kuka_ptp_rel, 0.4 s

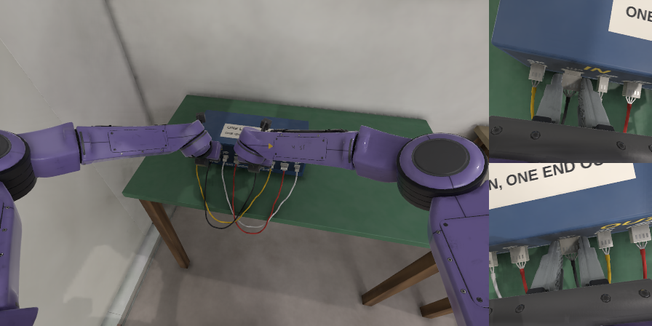R joints 102 6 61 76 57 71 66, 628 2 62, 51 -6 -86, -12 -99 0, 24. L joints 104 35 59 92 57 57 47, 640 155 62, 51 -5 -86, -9 -100 0, 24. Torso joints 677. Base. Camera 125 7 612, 67 5 -74, 8 -100 0

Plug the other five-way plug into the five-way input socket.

R: PTP_REL {A1 0.00, A2 0.10, A3 -0.01, A4 0.19, A5 -0.06, A6 0.00, A7 0.10}
R: GRIP(0.2)
L: PTP_REL {A1 -0.72, A2 -1.09, A3 0.35, A4 -2.32, A5 1.09, A6 -0.40, A7 -1.27}
L: GRIP(0.3)
SET_base({forward 0.1, left 0.0, turn_left 0.05})
